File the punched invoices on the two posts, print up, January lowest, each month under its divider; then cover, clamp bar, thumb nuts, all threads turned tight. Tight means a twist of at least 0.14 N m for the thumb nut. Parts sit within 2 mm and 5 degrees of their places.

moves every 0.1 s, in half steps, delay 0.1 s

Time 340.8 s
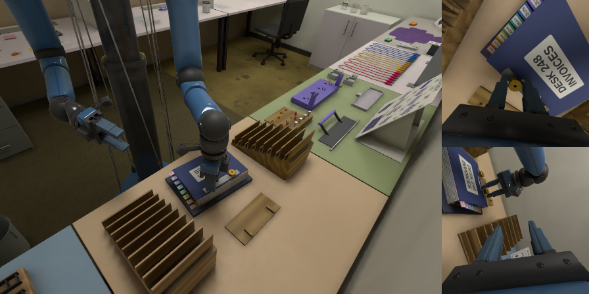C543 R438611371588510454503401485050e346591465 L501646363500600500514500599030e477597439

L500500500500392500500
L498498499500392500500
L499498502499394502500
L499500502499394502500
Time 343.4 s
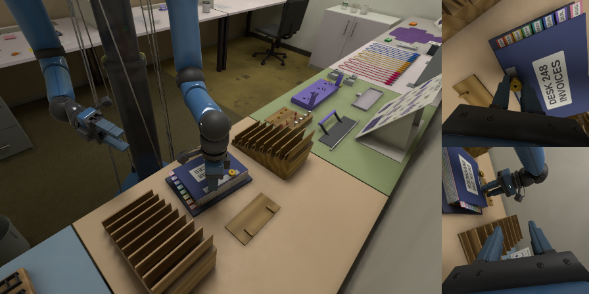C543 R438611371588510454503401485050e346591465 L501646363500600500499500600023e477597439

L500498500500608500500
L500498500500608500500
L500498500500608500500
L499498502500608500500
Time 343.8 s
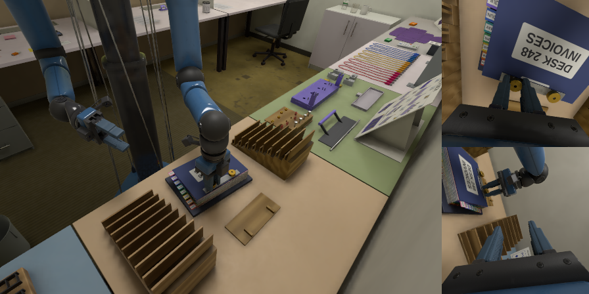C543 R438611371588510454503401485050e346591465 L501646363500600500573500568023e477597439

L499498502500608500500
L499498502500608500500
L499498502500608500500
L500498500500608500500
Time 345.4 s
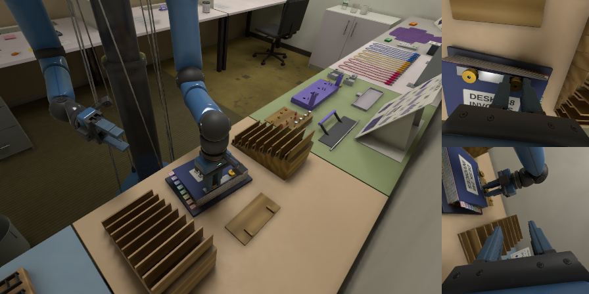C543 R438611371588510454503401485050e346591465 L501646363500600500419500441023e477597439

hold
hold
L500498500500500500500
hold
L500498500500500500510
L500498500500500500507
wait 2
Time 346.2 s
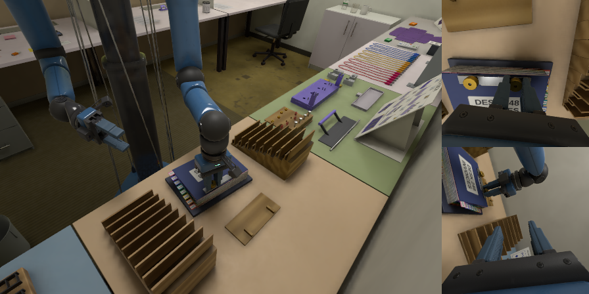C543 R438611371588510454503401485050e346591465 L501646363500600500413500450023e477597439

hold
L499498502
L499500502500476500500
L500500500500432500500
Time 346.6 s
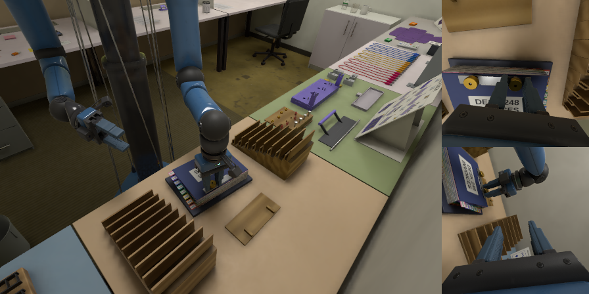C543 R438611371588510454503401485050e346591465 L501646363500600500417500444030e477597439

L500500500500402500500
L500500500500392500500
L500500500500392500500
L500498500500392500500
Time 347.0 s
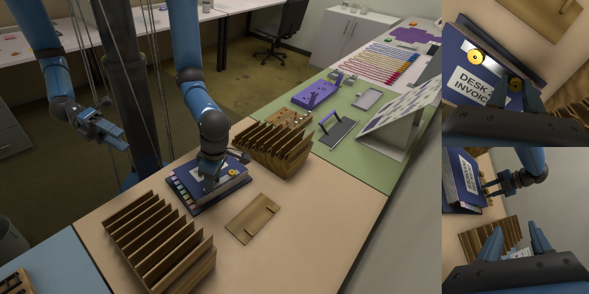C543 R438611371588510454503401485050e346591465 L501646363500600500471500404030e477597439

L500498500499392502500
L500500500499392502500
L499500502500392500500
L499500502500394500500
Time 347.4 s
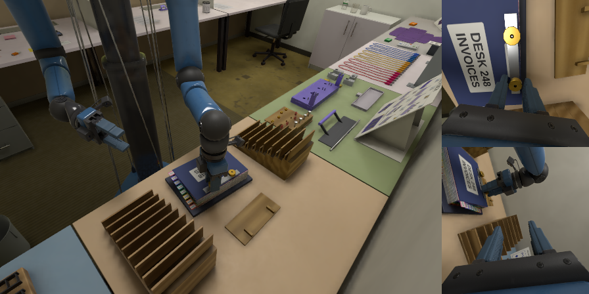C543 R438611371588510454503401485050e346591465 L501646363500600500551500414030e477597439

L500500500500394500500
L500498500500392500500
L500498500499392502500
L500500500499392502500
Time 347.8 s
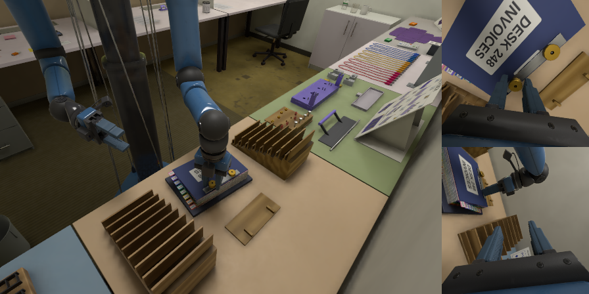C543 R438611371588510454503401485050e346591465 L501646363500600500598499478030e477597439

L500500500500392500500
L500500500500392500500
L500500500499392502500
L500498500499392502500
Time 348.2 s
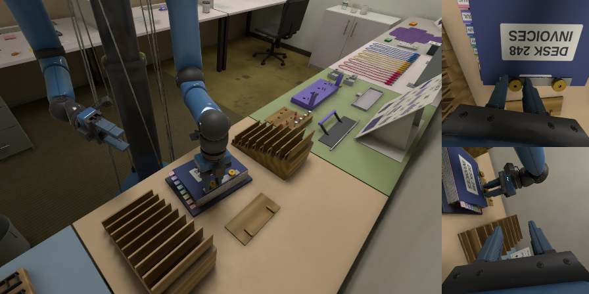C543 R438611371588510454503401485050e346591465 L501646363500600500582500557030e477597439

L500498500500394500500
L500500500500394500500
L500500500500392500500
L500500500499392502500
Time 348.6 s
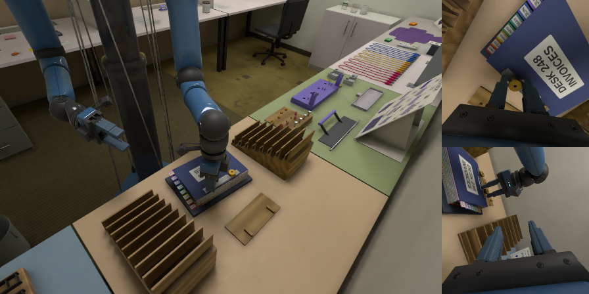C543 R438611371588510454503401485050e346591465 L501646363500600500514500599030e477597439

L500500500499392502500
L499500502500392500500
L500498500500392500500
L500500500500392500500
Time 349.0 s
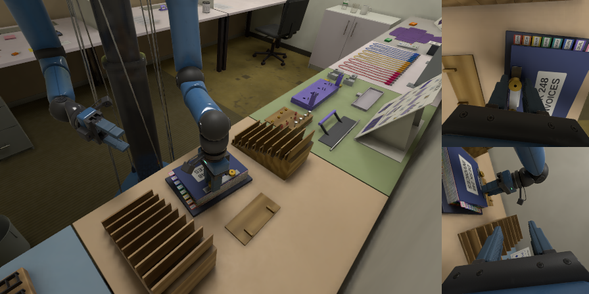C543 R438611371588510454503401485050e346591465 L501646363500600500429500571030e477597439

L500500500500392500500
L500500500499394502500
L500498500499418502500
L500498500500460500500
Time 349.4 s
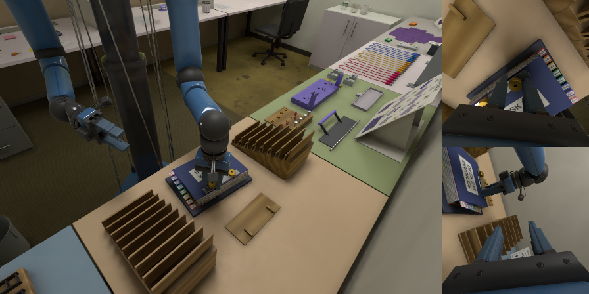C543 R438611371588510454503401485050e346591465 L501646363500600500400500510030e477597439

hold
hold
L499500502500500500470
hold
L500500500
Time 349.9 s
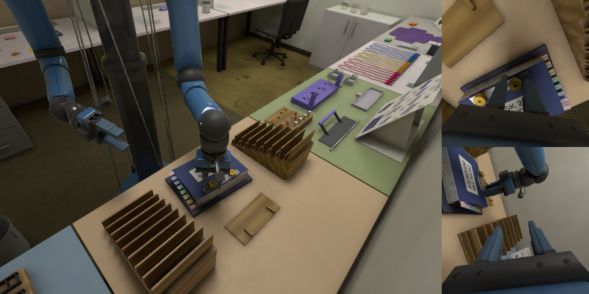C543 R438611371588510454503401485050e346591465 L501646363500600500400500499030e477597439

hold
hold
hold
L500500500500526500500
L500500500500568500500
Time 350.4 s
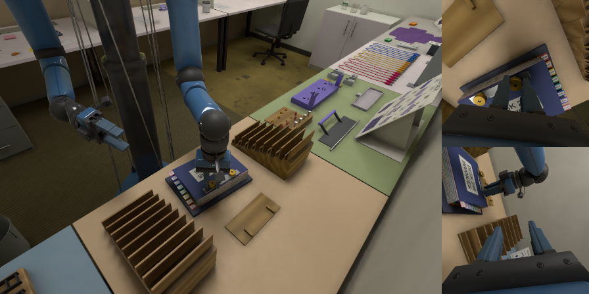C543 R438611371588510454503401485050e346591465 L501646363500600500400500499023e477597439

L500500500500598500500
L498500499500606500500
L498500499500608500500
L498500499500608500500
